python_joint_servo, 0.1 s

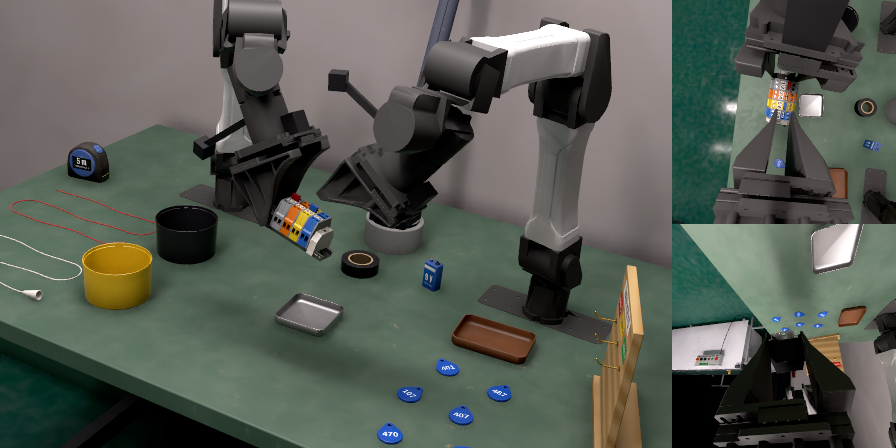R joints 39 25 58 70 70 -48, 391 7 199, 11 52 -84, -99 0 -12, 41. L joints 14 7 81 74 56 106, 382 86 253, 10 -60 -79, -99 1 -13, 17. Camera 1333 637 740, -78 -44 -44, -52 85 8
right.servo_j([0.689, 0.437, 1.019, 1.228, 1.228, -0.834])
right.gripper.move(0.041)
left.servo_j([0.242, 0.126, 1.420, 1.300, 0.978, 1.846])
left.gripper.move(0.017)

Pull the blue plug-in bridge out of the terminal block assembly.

right.gripper.move(0.031)
left.servo_j([0.258, 0.120, 1.472, 1.249, 0.975, 1.869])
